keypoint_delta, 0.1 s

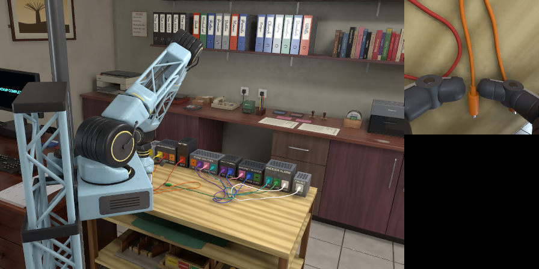R -249 762 1445, 2 100 -8, 13 -8 -99, 12, tips 0 -19 156, 30 125 157, 0 16 160, -30 125 157. Base. Camera 1565, 1 31 95, 100 -4 0

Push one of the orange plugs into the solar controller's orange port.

R499503499502500494500501503t500500502i500500500m500499500r500500500 B500500500
